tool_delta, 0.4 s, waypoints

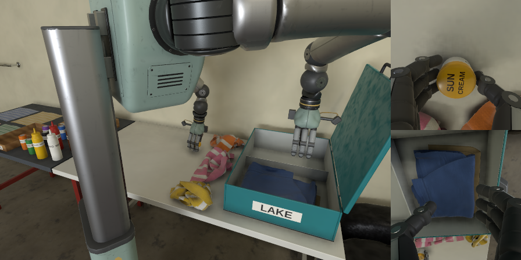R 363 393 727, 1 100 -1, -40 0 -92, 60, tips 0 -40 145, 23 38 147, 0 38 147, -23 38 146. L -2 618 1181, -11 99 5, 41 0 91, 48, tips 0 35 145, 23 -28 147, 0 -31 147, -23 -28 147. Base. Camera 648, 0 41 91, 100 1 0

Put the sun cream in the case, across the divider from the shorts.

R500500500500500500501t500500500i500499500m500500500r500500500 L500500500500500500483t500480495i500511498m500520495r500512498 B500500500
